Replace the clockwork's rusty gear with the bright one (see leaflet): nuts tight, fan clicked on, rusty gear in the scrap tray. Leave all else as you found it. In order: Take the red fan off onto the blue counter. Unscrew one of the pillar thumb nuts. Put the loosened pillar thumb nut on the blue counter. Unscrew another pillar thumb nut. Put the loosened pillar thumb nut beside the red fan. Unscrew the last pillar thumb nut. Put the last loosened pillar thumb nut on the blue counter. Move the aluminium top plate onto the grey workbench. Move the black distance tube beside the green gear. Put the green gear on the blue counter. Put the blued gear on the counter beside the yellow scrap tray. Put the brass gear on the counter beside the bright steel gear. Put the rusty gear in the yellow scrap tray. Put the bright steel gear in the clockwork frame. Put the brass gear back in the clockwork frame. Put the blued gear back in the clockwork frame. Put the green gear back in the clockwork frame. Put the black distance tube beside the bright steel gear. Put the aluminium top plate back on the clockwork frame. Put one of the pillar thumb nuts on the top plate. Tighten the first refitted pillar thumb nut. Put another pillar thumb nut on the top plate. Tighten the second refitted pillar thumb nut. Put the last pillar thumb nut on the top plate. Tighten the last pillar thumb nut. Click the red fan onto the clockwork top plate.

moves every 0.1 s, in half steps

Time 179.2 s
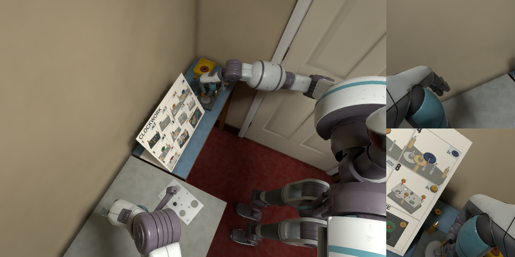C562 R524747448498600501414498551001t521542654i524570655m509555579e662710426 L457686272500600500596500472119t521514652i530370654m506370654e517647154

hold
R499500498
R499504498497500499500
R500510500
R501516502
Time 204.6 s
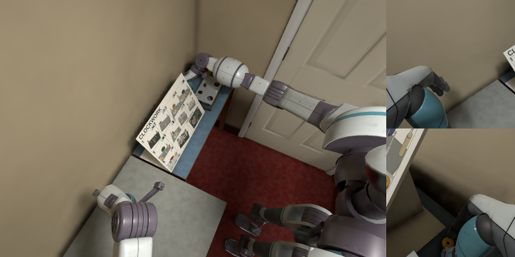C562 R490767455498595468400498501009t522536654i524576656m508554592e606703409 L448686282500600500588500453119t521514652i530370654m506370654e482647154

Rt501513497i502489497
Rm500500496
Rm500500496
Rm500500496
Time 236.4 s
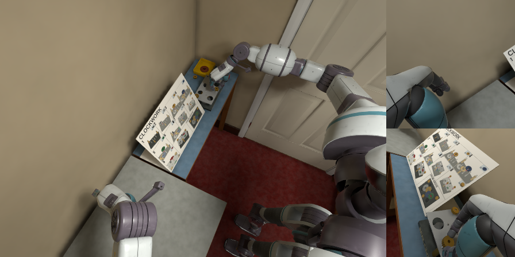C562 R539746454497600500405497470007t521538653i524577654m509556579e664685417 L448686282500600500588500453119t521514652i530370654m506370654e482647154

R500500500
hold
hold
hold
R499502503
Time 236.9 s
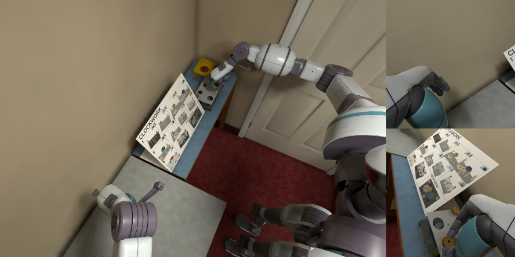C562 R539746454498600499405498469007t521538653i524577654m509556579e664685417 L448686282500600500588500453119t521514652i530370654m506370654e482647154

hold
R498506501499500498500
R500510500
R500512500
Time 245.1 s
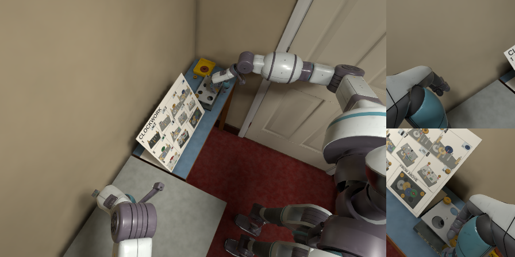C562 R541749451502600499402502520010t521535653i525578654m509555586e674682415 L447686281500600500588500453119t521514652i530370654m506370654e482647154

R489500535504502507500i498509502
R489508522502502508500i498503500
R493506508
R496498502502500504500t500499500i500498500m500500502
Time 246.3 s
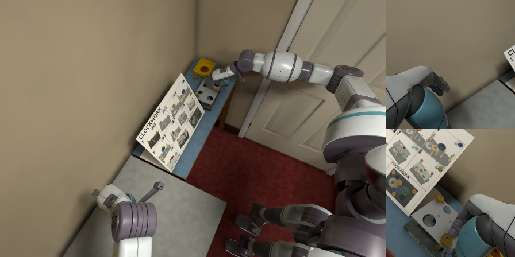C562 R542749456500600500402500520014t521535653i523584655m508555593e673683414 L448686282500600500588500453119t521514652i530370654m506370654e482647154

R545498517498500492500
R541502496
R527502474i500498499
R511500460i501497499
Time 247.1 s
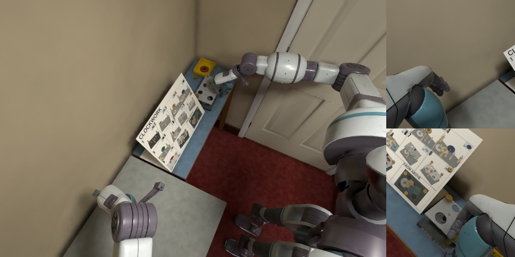C562 R544749449503600499402503520010t521535653i524576653m508555593e678679414 L448686281500600500588500453119t521514652i530370654m506370654e482647154

R471500527i498508502
R489500542i498509502
R510500549i497508501
R527504542i498502500
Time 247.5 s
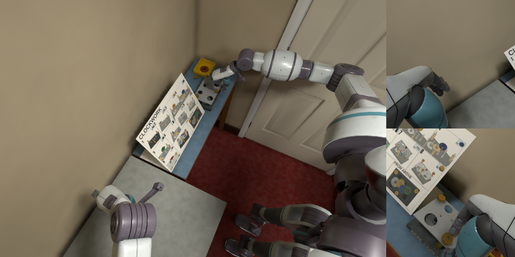C562 R542749455503600499402503520016t521535653i522587656m508555593e673681415 L447686281500600500588500453119t521514652i530370654m506370654e482647154

R536504521i499498500
R536500499i500496500
R525498475i500496499
R510498459i501495499
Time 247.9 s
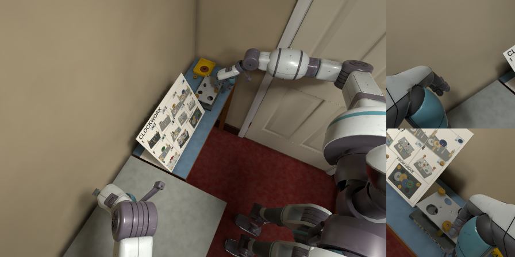C562 R549749456502600500402502520015t521534653i522585656m508555593e679676415 L448686282500600500588500453119t521514652i530370654m506370654e482647154

R497500447i501496499
R481502440
R459500470
R443500503i499501500
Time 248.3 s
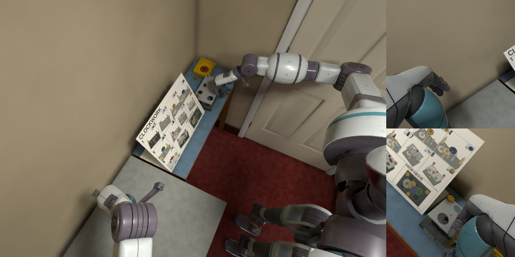C562 R544749447502600500402503520013t521534653i523581654m508555593e679678414 L448686281500600500588500453119t521514652i530370654m506370654e482647154

R454500533
R477502551
R495502537501500506500
R502502512503498510500
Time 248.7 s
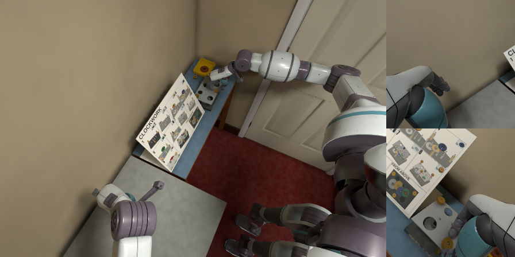C562 R539750455500600500402500520013t521534653i523581654m508555593e671683415 L447686282500600500588500453119t521514652i530370654m506370654e482647154

R504502500502486508500
R500500500500474504500
R498504501499468503500
R498506501500468500500
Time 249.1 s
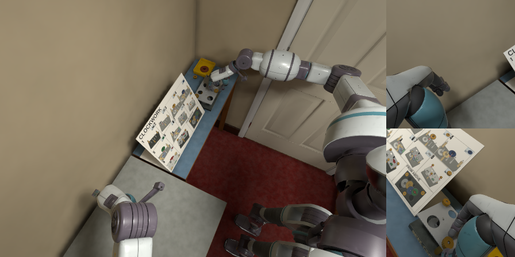C562 R539750455497600500400497501013t521534653i523581654m508555593e671683415 L448686282500600500588500453119t521514652i530370654m506370654e482647154

R501502502500480500500
hold
R501500497
hold
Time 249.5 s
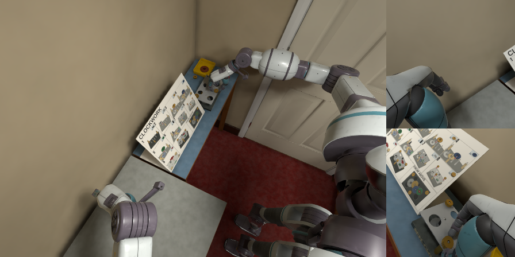C562 R539750455497600500400497495013t521534653i523581654m508555593e670684415 L448686282500600500588500453119t521514652i530370654m506370654e482647154

hold
hold
Rt501501500
Rt500505500i500496500
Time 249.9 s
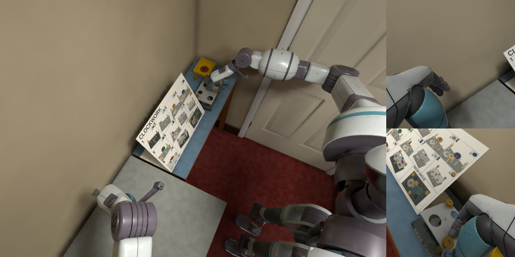C562 R539750455497600500400497496012t521535653i523581655m508555593e670684415 L448686282500600500588500453119t521514652i530370654m506370654e482647154

hold
Rt500501500
Rt500501500i500499500
Rt501507498i501494498m500500498
Rt502514496i502487496m501499496
Rt502518495i503484495
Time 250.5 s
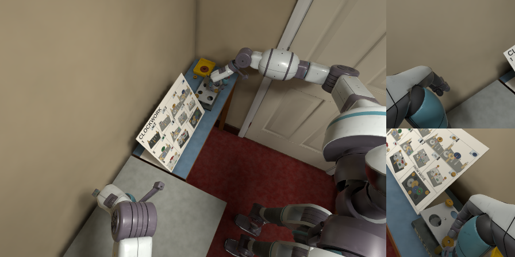C562 R539750455497600500400497496007t521538653i524577654m509554590e670684415 L448686282500600500588500453119t521514652i530370654m506370654e482647154

Rm500500496
Rm500500496
Rm500500496
R500498500500498500500m500500496
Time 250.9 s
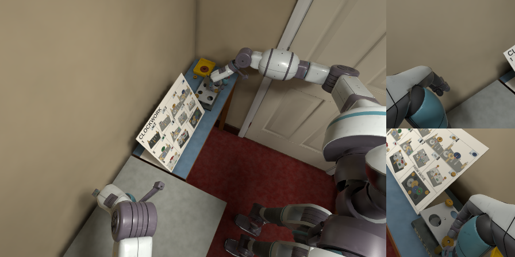C562 R539750455497600500400497496007t521539653i524577654m509554586e670684415 L448686282500600500588500453119t521514652i530370654m506370654e482647154

hold
Rm500500496
hold
R499500498m500501497
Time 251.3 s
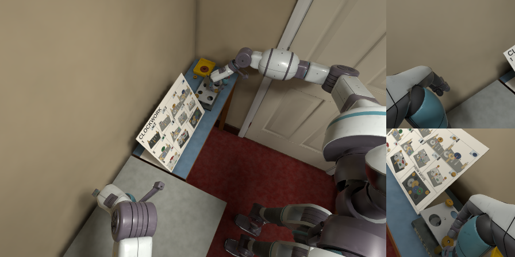C562 R539750455497600500400497495007t521539653i524577654m509554581e670684415 L448686282500600500588500453119t521514652i530370654m506370654e482647154

hold
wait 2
R498500496500530500500e511540474
R500500496500560500500e518576449
R503500496502574499500e515576447
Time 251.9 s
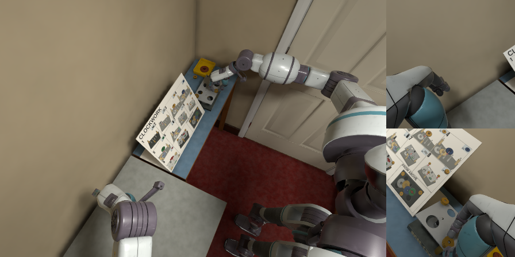C562 R539750455497600500401498516007t519539653i524576654m509555579e671692410 L448686282500600500588500453119t521514652i530370654m506370654e482647154

R501500497502578499500t506517495m500501499
R499500498502582499500
R500500500504590498500e464592440
R502500499504600498500
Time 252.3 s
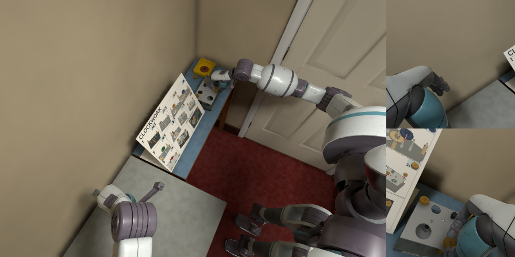C562 R539750454498600500422498562006t516540652i525576654m509556579e669707400 L448686282500600500588500453119t521514652i530370654m506370654e482647154

R501500497504606498500t510515496
R501500497503604496500
R500498496504594495500t513515496i500485495
R494498494504574495500t507514496
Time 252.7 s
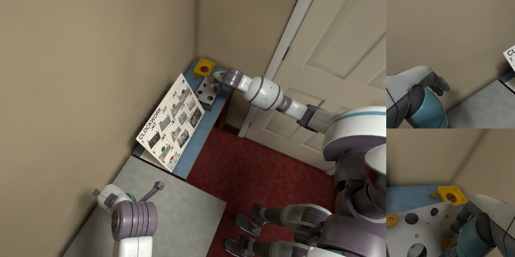C562 R541750454498600501492499600004t515541652i524576654m509556579e649725388 L448686282500600500588500453119t521514652i530370654m506370654e482647154

R493498495503542496500
hold
hold
hold
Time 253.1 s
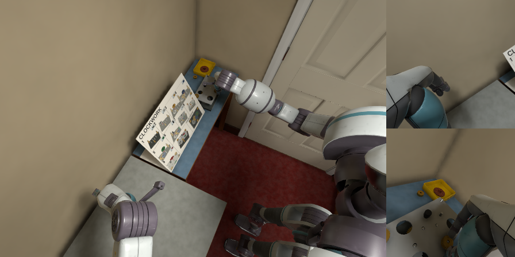C562 R541750454500600502510498599003t513543651i524576654m509556579e642728386 L448686282500600500588500453119t521514652i530370654m506370654e482647154

hold
hold
R491498496500516500500
R491498496500528500500t510512497i502485495
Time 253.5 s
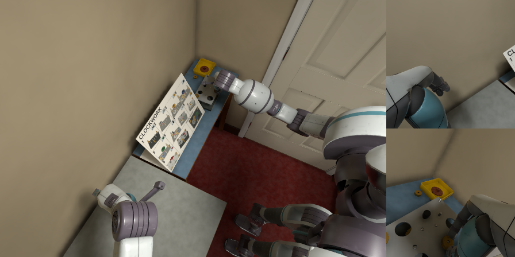C562 R541750454500600502514498599003t513543651i524576654m509556578e640728385 L448686282500600500588500453119t521514652i530370654m506370654e482647154

R491498496500522500500
Re486500503
hold
hold
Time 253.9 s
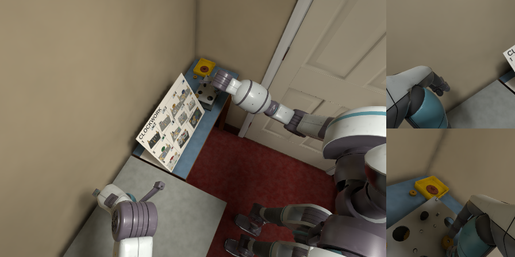C562 R541750454501600502524498597002t513543651i524576654m509556578e637729385 L448686282500600500588500453119t521514652i530370654m506370654e482647154

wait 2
Rt508508499i502489497
Rt503503500i501496499
R492498498t500499500i500500499
Ri500500499
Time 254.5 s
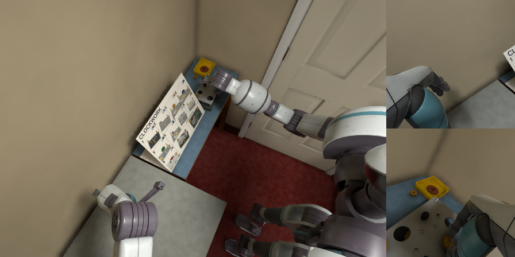C562 R540750454501600502524498597005t513543651i523579654m509556578e637729385 L448686282500600500588500453119t521514652i530370654m506370654e482647154

Rt500499500i500499500
Rt500499500i500498500
R497496499t500498500i500499500
R498476501500498500500i500498499
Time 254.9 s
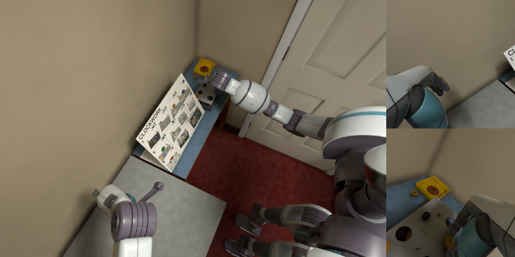C562 R540750453501600502524498597007t512541651i523581655m509556578e636729385 L448686282500600500588500453119t521514652i530370654m506370654e482647154

R496454505500494500500
R487438518500484500500t501499500m500500501
R478440532500470500500t505496501i500501500m500499506
R465458550500454500500t507496502i500501501m500500507e513458550
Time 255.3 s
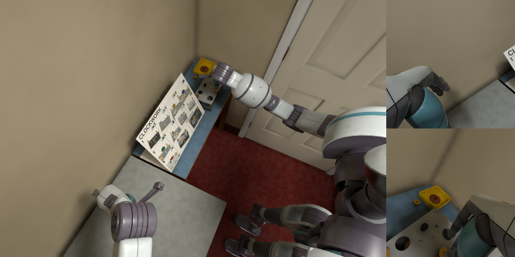C562 R537739457501600503512497599008t514539651i523580654m509556580e635725391 L448686281500600500588500453119t521514652i530370654m506370654e482647154

R455482565498440501500t506496502i500502501m500499509
R450506572499432503500t504498501
R447522576499428503500t502499500m500500503
R445536575499426503500m500500503
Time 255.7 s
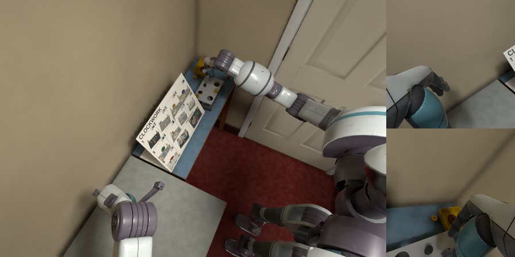C562 R527739471501600502464498593013t520535653i523582655m509555589e638715401 L448686282500600500588500453119t521514652i530370654m506370654e482647154

R445544575498428505500t501499500
R448554573498430505500
R450558572499432507500m500500502
R453562566501438506500
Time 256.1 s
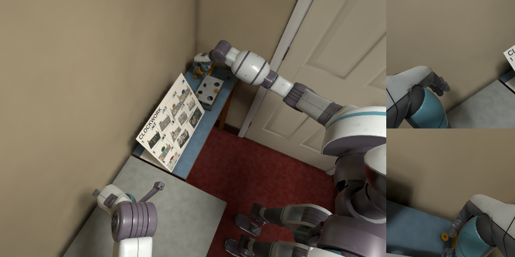C562 R515749487500600501422500563013t521534653i523582655m509555592e631707409 L448686282500600500588500453119t521514652i530370654m506370654e482647154

R459566558501446506500
R470558541500460504500
R483544523500476504500
R493526508501490502500
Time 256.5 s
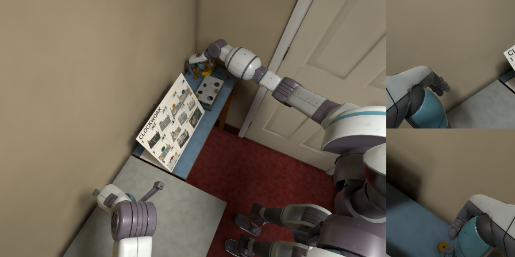C562 R508761496498600500407498537013t521534653i523582655m509555593e617702412 L447686282500600500588500453119t521514652i530370654m506370654e482647154

hold
R501500502
hold
hold
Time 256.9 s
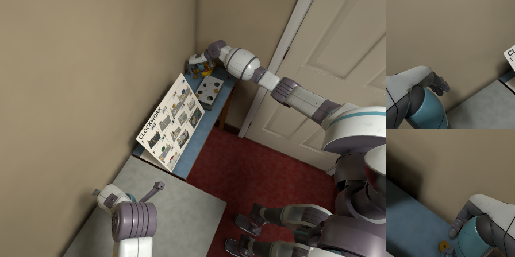C562 R508762496498600501407498536013t521534653i523582655m509555593e616702412 L448686282500600500588500453119t521514652i530370654m506370654e482647154

hold
hold
hold
R501500502
hold
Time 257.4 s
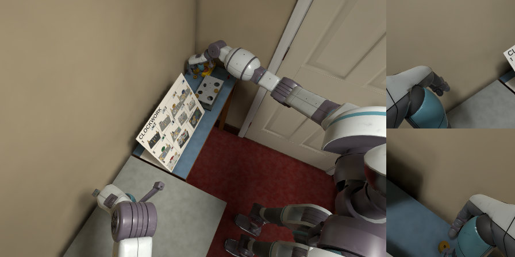C562 R508762497498600501407498536013t521534653i523582655m509555593e616702412 L448686282500600500588500453119t521514652i530370654m506370654e482647154

hold
hold
R502514499
R503526501
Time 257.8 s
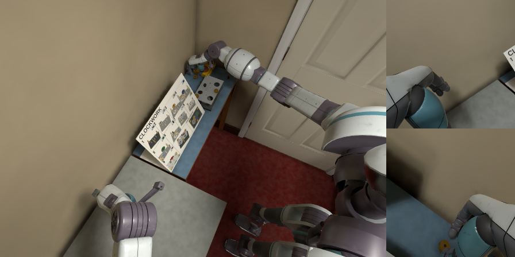C562 R508764497498600501407498536013t521534653i523582655m509555593e616702412 L448686282500600500588500453119t521514652i530370654m506370654e482647154

R502528499
R500520500
hold
R500504500
hold
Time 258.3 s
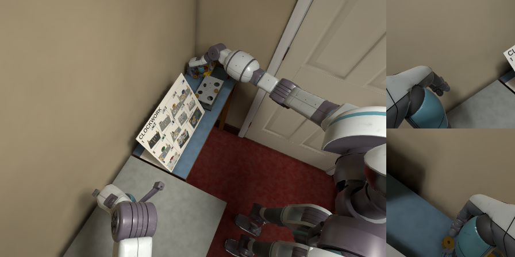C562 R509767497498600501407498536013t521534653i523582655m509555593e615703411 L448686282500600500588500453119t521514652i530370654m506370654e482647154

hold
Rt500501500i500498500
Rt500504500i500495500
hold
Rt500505500i500495500
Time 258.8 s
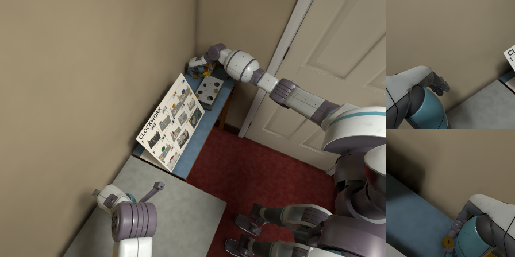C562 R509767497498600501407498536010t521536653i523578655m509555593e615703411 L448686282500600500588500453119t521514652i530370654m506370654e482647154

Rt500501500i500498500
Rt501505499i501494498m500500499
Rt501509498i502490497m500499496
Rt501512497i502489497
Rm500500496
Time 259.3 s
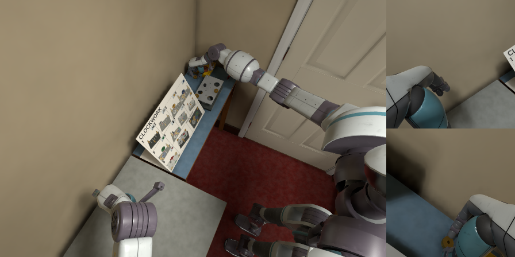C562 R509767497498600501407498536008t521536653i524576655m509554590e615703411 L448686282500600500588500453119t521514652i530370654m506370654e482647154

Rt501513497i501489497m500500496
Rm500500496
Rm500500496
hold
